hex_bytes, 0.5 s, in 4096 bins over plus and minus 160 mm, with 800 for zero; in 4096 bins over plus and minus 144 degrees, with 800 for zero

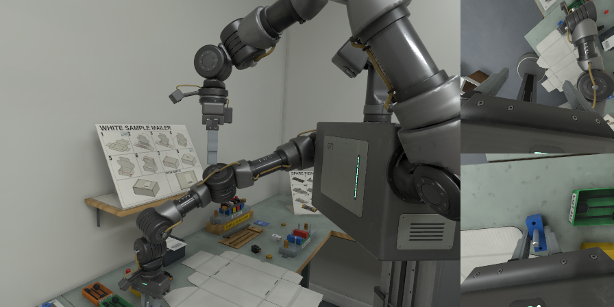R -223 585 752, 0 100 0, -90 0 43, 29. L -41 83 630, 0 100 0, -8 0 100, 110. Camera 605, 0 12 99, 100 -3 0

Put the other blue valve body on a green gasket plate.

7CA7F46C0800800807D2C800800800800800800000
